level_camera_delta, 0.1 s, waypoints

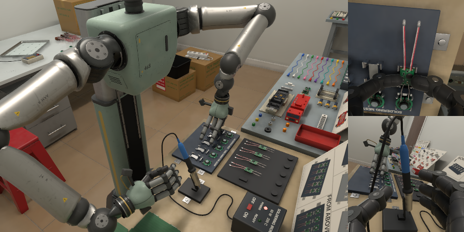R -37 589 543, 75 -10 65, 56 -42 -71, 38, tips 0 -29 145, 23 27 146, 0 27 146, -23 27 147. L 165 699 881, -5 100 -3, 57 5 82, 10, tips 0 15 128, 23 -104 128, 0 -12 130, -23 -104 128. Base. Camera 711, -2 57 82, 100 4 0

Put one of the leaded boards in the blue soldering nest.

R501500500500500500501t500500500i500501500m500500500r500500499 L500503500500500500498t500499499i500500500m500501499r500500501 B500500500
